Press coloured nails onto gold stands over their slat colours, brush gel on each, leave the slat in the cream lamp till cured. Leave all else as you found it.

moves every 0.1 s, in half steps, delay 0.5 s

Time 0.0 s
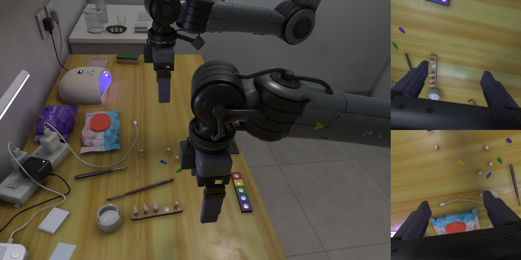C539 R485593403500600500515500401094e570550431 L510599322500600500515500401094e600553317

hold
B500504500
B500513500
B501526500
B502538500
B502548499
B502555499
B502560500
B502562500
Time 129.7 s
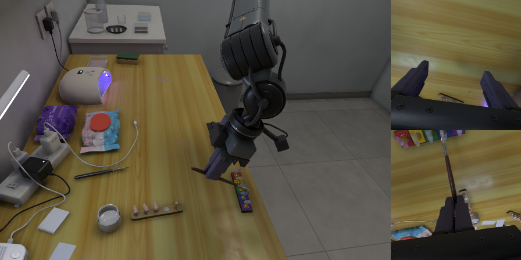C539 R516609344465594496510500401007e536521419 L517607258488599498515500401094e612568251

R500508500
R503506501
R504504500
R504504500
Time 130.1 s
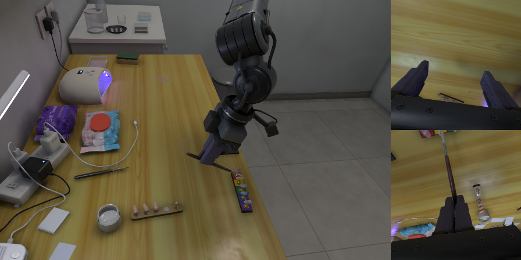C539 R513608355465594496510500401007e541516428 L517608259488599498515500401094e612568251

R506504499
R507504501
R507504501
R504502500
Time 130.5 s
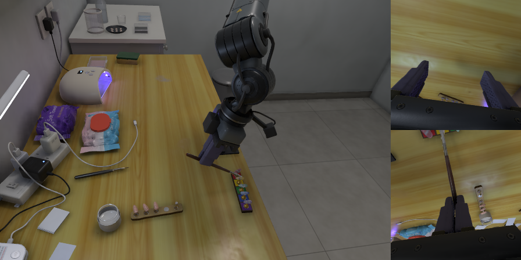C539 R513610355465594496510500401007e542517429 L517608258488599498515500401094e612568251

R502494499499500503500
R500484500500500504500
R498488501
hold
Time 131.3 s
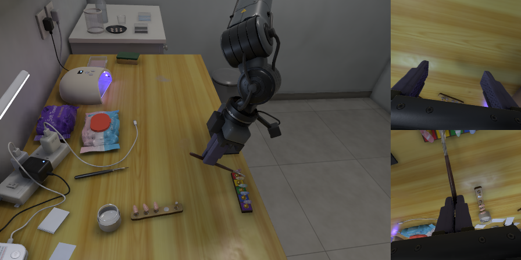C539 R515609355464593496510500401007e543517430 L517607258488599498515500401094e612568251

R537488494500500491500
R550498493502500486500
R556508493503500483500
R560512493502500486500
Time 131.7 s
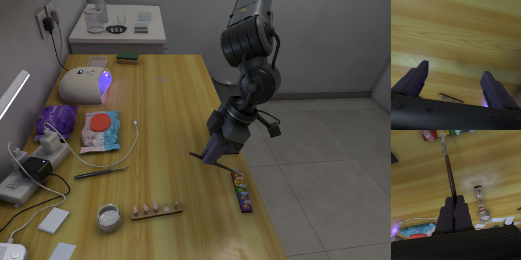C539 R514609355464593496510500401007e543517430 L517607258488599498515500401094e612568251

R558510494501500488500
R536506497
R510502498
hold
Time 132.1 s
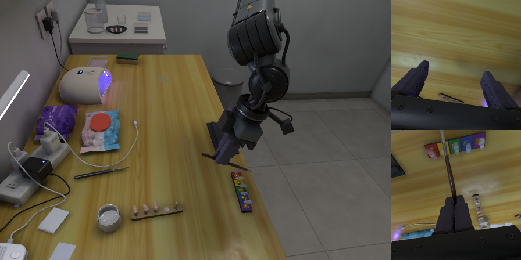C539 R523608354471596497510500401007e541517428 L517607258488599498515500401094e612569251

hold
R473498488500500504500
R445496474498500510500
R436494469498500514500e481496478
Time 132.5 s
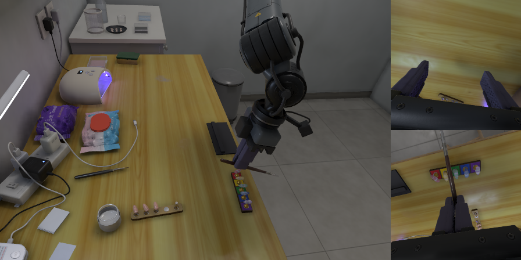C539 R533610353477597498511500401007e541520426 L517608258488599498515500401094e612569251

R439494470498500516500e481496478
R444496472499500513500e484500479
R449498474499500512500e487502482
R469502483
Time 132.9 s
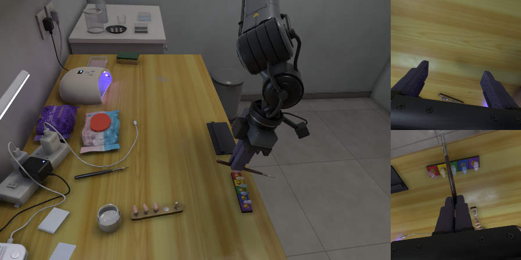C539 R529609351475597498510500401007e540520425 L517608259488599498515500401094e612569251

R491508495
R501508502
R503506503
R504504500
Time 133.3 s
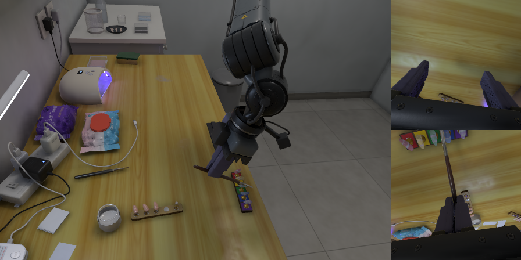C539 R516609344465594497510500401007e536520419 L517608258488599498515500401094e612568251

R506504499
R509502500
R509502500
R507502501
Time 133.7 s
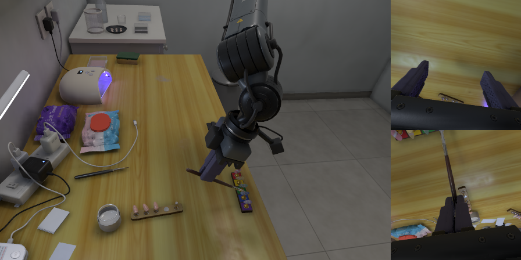C539 R513610343464593496510500401007e535521418 L517608258488599498515500401094e612568251

R505504502
R505504502
R506502499
R502492499499500503500
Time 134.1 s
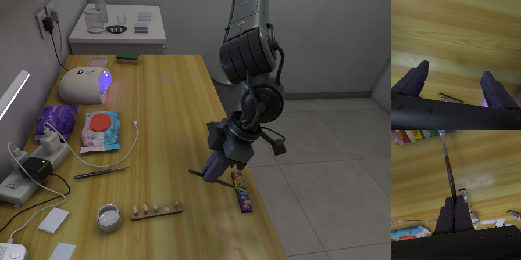C539 R515611343464593496510500401007e536521418 L517608258488599498515500401094e612568251

R495484498500500504500
R486490498500500504500
R481500497
R488506499
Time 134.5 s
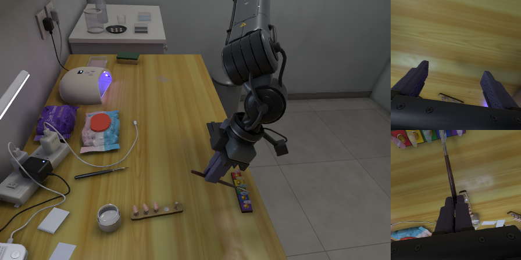C539 R516611343464593496510500401007e537522419 L517608258488599498515500401094e612568251

R498506501
R504504500
R507504501
R507502501
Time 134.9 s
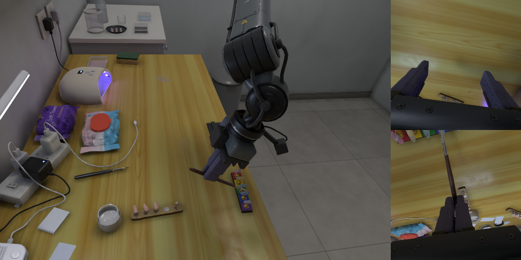C539 R514609343461592496510500401007e536521419 L517607258488599498515500401094e612568251

R507502501
R507502501
R507504501
R506504499
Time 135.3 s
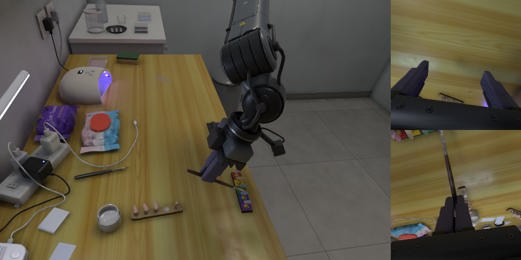C539 R514610343461592496510500401007e537522419 L517608258488599498515500401094e612568251

R506502499
R502492499499500503500
R496484500500500504500
R494486501
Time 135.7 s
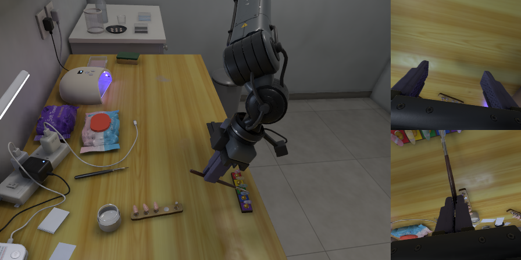C539 R515611343461592496510500401007e537522419 L517607258488599498515500401094e612568251

Re495494498
hold
hold
R493502499
